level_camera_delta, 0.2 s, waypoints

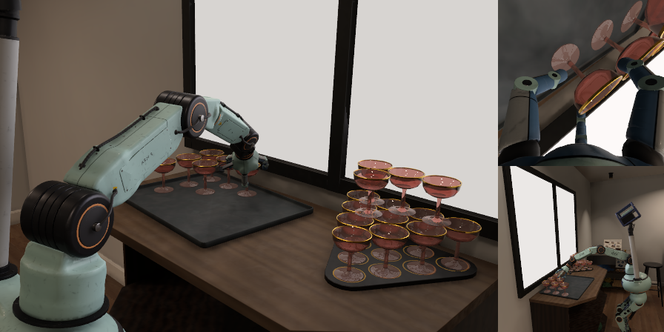R 1 500 1620, 6 70 71, 6 -71 70, 95, tips 0 -32 147, 58 34 147, -58 34 147. Base. Camera 581, 0 28 96, 100 -2 0

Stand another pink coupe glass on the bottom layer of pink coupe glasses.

R500500500500500500490t500500500i494496501m506496501
